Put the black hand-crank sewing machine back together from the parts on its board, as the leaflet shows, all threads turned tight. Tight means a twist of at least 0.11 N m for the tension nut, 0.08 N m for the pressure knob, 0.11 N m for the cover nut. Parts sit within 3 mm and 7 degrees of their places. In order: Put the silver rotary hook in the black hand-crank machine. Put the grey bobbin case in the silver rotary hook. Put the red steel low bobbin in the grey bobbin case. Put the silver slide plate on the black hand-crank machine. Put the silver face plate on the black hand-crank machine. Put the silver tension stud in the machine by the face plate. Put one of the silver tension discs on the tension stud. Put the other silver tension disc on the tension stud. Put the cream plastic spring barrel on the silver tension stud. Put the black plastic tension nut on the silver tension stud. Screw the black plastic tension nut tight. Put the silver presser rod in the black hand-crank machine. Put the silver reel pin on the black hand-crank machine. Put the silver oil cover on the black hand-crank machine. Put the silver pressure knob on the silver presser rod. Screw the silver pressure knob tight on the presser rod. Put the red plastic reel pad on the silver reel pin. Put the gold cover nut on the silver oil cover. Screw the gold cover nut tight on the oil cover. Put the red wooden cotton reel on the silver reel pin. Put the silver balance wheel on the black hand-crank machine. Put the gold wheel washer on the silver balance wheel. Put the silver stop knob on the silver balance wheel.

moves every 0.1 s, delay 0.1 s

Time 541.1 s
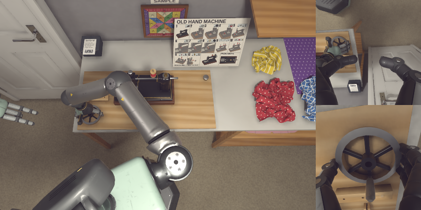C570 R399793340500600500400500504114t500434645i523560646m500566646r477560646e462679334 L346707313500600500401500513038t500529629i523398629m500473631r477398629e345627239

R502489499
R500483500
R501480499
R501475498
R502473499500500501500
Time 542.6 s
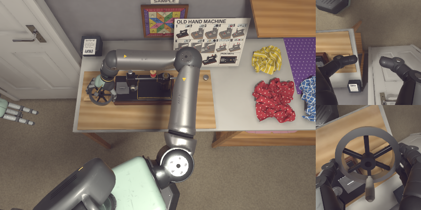C570 R428745354459590483413467537114t500433645i523559647m500565647r477559646e525660346 L346707313500600500401500513038t500529629i523398629m500473631r477398629e345627238

R537457521487508516500
R535457521487508516500e548509482
R534457521486508515500
R533455522485508514500
R533455522483508514500
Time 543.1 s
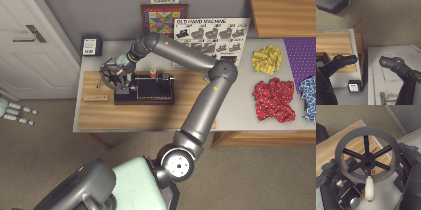C570 R447722366432568472433456560114t500433645i523559647m500565647r477559646e555666336 L347707313500600500401500513038t500529629i523398629m500473631r477398629e345627239

R532456521482508513500
R532455521481509513500
R531455520481510512500
R531455520480509511500
R531455519480509511500
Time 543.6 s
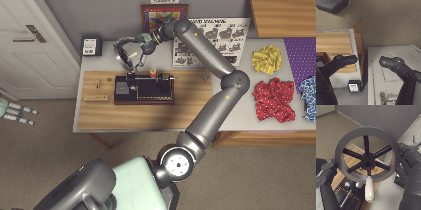C570 R466696379412535468457470585114t500433645i523559647m500565647r477559646e568672328 L347707313500600500401500513038t500529629i523398629m500473631r477398629e345627239

R531455519480508511500
R531456518480506511500
R530459517482505510500
R527466514485503509500
R521474509489502507500
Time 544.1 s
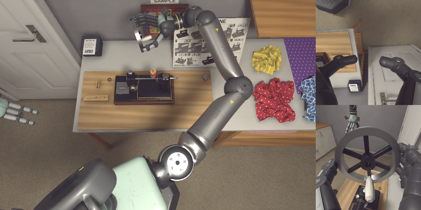C570 R481675389405509471470493595114t500433645i523559647m500565646r477559646e571676326 L347707313500600500401500513038t500529629i523398629m500473631r477398629e345627239

R513482505493501505500
R505489501496500503500
hold
hold
hold
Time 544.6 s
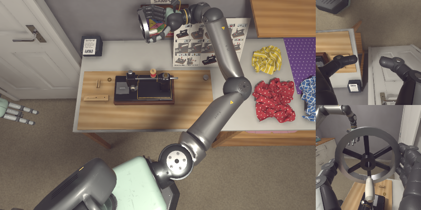C570 R486669392404500471471501596114t500433645i523559647m500565646r477559646e571678327 L347707313500600499401500513038t500529629i523398629m500473631r477398629e345627239

R500498497
Rt500530503i500485501m500485503r500485502
R499498497
R498497496
hold
R498498496
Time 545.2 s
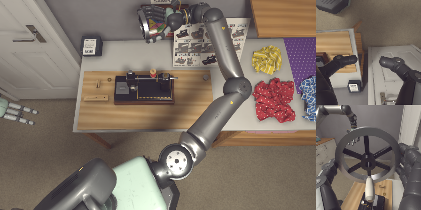C570 R486669391404500471471500596114t500433645i523559647m500565647r477559647e571678327 L347707313500600499401500513038t500529629i523398629m500473631r477398629e345627239

hold
hold
B500500498
B500499487
B499498470
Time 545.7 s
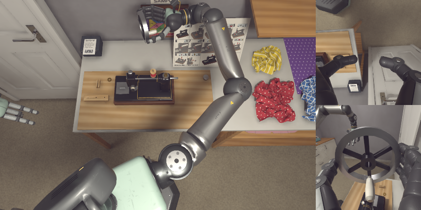C570 R486669391404500471471500596114t500433645i523559647m500565647r477559647e571678326 L347707313500600500401500513038t500529629i523398629m500473631r477398629e345627239

B498497453
B498497442
B498496437
B498496441
B499497450
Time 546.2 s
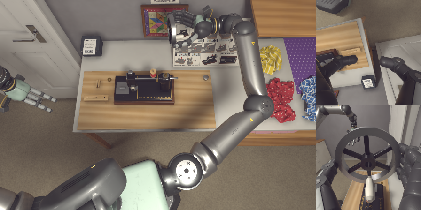C570 R518669385401500488488500599114t500433645i523559647m500565647r477559647e590678306 L367706333500600500405500530038t500529629i523398629m500473631r477398629e352627260

B499498464
R495497498 B500499482
hold
hold
hold
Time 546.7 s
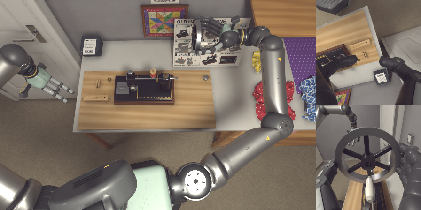C570 R536669379400500499499500600114t500433645i523559647m500565647r477559647e600678293 L381707343499600499409500540038t500529629i523398629m500473631r477397629e358627272

hold
hold
hold
hold
hold
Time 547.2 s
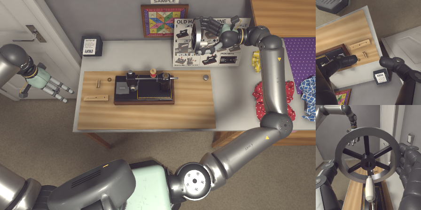C570 R536669379400500499499500600114t500433645i523559647m500565647r477559647e599678293 L381707343500600500409500540038t500529629i523398629m500473631r477397629e358627272

hold
R499511498
R500526499
R501541500
R502550500
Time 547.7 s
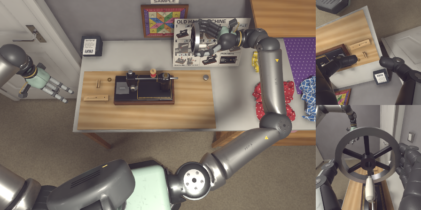C570 R536675379400500499499500600114t500433645i523559647m500565647r477559647e600680292 L380707343500600500408500540038t500529629i523398629m500473631r477397629e358627272

R502556498
R501558497
R499559496
R499559496
R499561496
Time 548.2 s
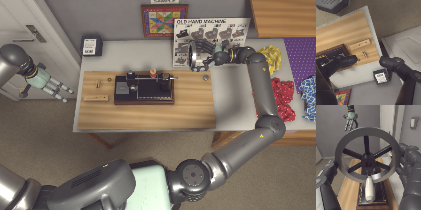C570 R538706379400500499499500600114t500433645i523559647m500565647r477559647e599689293 L380707343500600500408500540038t500529629i523398629m500473631r477397629e358627272

R499560497
R500560498
R501559499
R501556500e479525517
R498547500e478524516
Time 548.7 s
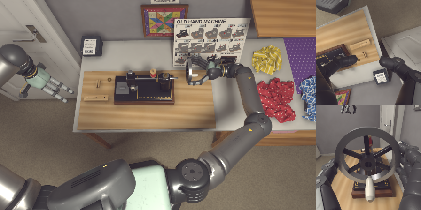C570 R538740378400500499499500600114t500433645i523559647m500565647r477559647e593701299 L380707343500600500408500540038t500529629i523398629m500473631r477397629e358627272

R491530499e484517511
R486510499e492509504
R489501498e497503502
Re496502502
hold
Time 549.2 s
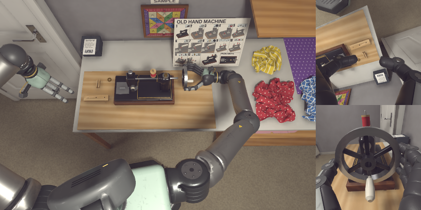C570 R535755379400500499499500600114t500433645i523559647m500565647r477559647e587708302 L380707343500600500408500540038t500529629i523398629m500473631r477397629e358627272

hold
hold
hold
R498497499
hold
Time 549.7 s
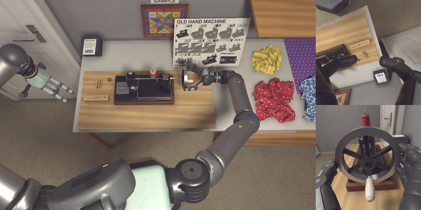C570 R535755379400500499499500600114t500433645i523559647m500565647r477559647e587708303 L380707343500600500408500540038t500529629i523398629m500473631r477397629e358627272

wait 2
R498497498
R495497497
R494498497
R494498497
R494497497
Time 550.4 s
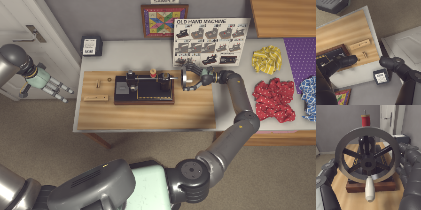C570 R533755379400500499499500600114t500433645i523559647m500565647r477559647e587708302 L380707343500600500408500540038t500529629i523398629m500473631r477397629e358627272

R493497497
R493498497
R494498497
R495498497
R494497498
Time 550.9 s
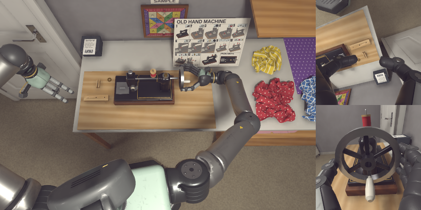C570 R530755378400500499499500600114t500433645i523559647m500565647r477559647e588708302 L380707343500600500408500540038t500529629i523398629m500473631r477397629e358627272

R494497498
R495497498t500531503i500485501m500483503r500486501
R497498498
R497498498
R497498498
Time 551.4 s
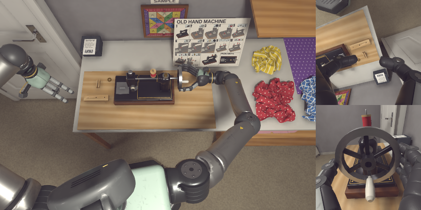C570 R528755378400500499499500600114t500434645i523560647m500565647r477559647e588709301 L380707343500600500408500540038t500529629i523398629m500473631r477397629e358627272

R496497498
R496497499
R495498499
R494498498
R493498498
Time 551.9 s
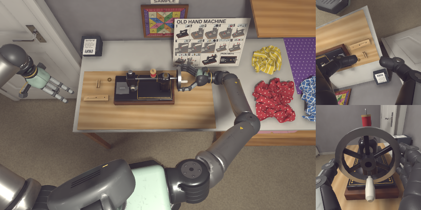C570 R527755378400500499499500600114t500434645i523560647m500565647r477559647e588709301 L380707343500600500408500540038t500529629i523398629m500473631r477397629e358627272

R494498498
R494497498
R493497498
R493498498
R493498498
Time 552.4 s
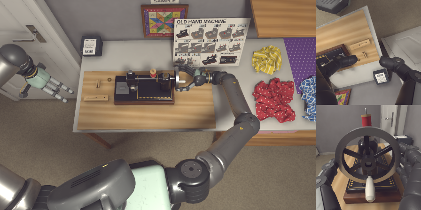C570 R524755378400500499499500600114t500434645i523560647m500565647r477559647e588710301 L380707343500600500408500540038t500529629i523398629m500473631r477397629e358627272

R494497499
R494497499
R494498498
R493498498
R493498498
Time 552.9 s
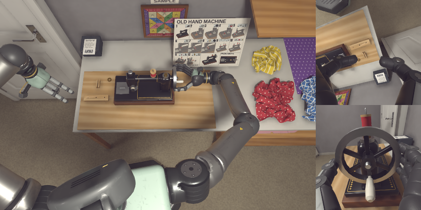C570 R521755378400500499499500600114t500434645i523560646m500565647r477559647e588710301 L380707343500600500408500540038t500529629i523398629m500473631r477397629e358627272

R494498498
R495498498
R496497499
R497497499
R497497498
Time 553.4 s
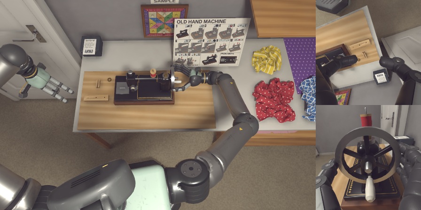C570 R518755378400500499499500600114t500434645i523560646m500565647r477559647e587711301 L380707343500600500408500540038t500529629i523398629m500473631r477397629e358627272

R496498498
R496498498501500500500
hold
hold
R498498498
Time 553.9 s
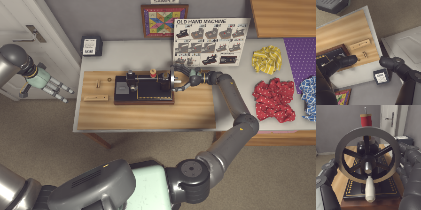C570 R518755378400500500500500600114t500434645i523560646m500565647r477559647e587711300 L381707343500600500409500540038t500529629i523398629m500473631r477397629e358627272

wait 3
Rt500518503i500491501m500490502r500491501
Rt500503500i500498500m500498500r500499500
Rt500499500i500501500m500501500r500501500
hold
Rt500500501i500501500m500501500r500501500
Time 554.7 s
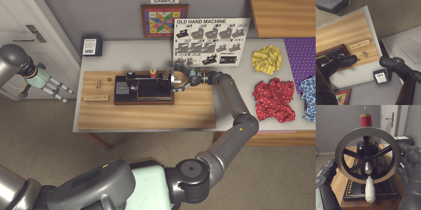C570 R518754378400500499499499600118t500431644i523561646m500567646r477561646e587711301 L380707343500600500408500540038t500529629i523398629m500473631r477397629e358627272

Rt500500501
R500500499t500497500i500504500m500504500r500504500
Rt500494500i500510501m500505501r500509501
Rt500493499i500511500m500505500
Rt500496500i500508500m500503500r500506501
Ri500503500r500504500
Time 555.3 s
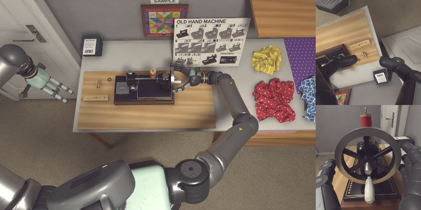C570 R518755378400500499499500600126t500426644i523571647m500573647r477570647e587711301 L380707343500600500408500540038t500529629i523398629m500473631r477397629e358627272

hold
R502499498
R509499498
R517498499
R521498499
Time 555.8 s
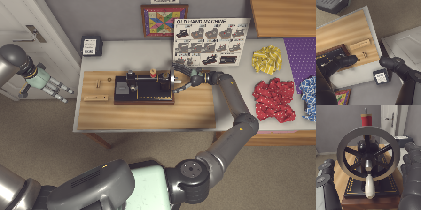C570 R521755378400500499499500600126t500424644i523574647m500574646r477574647e587711301 L380707343500600500408500540038t500529629i523398629m500473631r477397629e358627272

R521499499
R520499499
R515498499
R507498499
hold
